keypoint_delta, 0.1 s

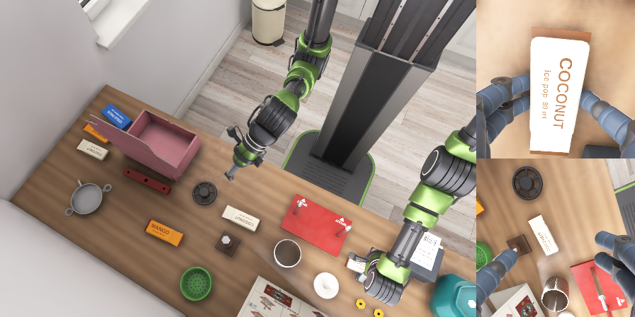R -31 867 336, -16 99 3, 72 10 68, 77, tips 0 -47 146, 12 47 147, -12 47 147. L 368 1148 74, 0 100 0, 44 0 90, 44, tips 0 30 145, 12 -30 146, -12 -30 146. Base. Camera 1965, -5 92 39, 100 5 0

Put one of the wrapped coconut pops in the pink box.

R505509507497500498503500505t500500500i500500500m500500500 L501492500491502485504500512t500489497i500508498m500508498 B500500500
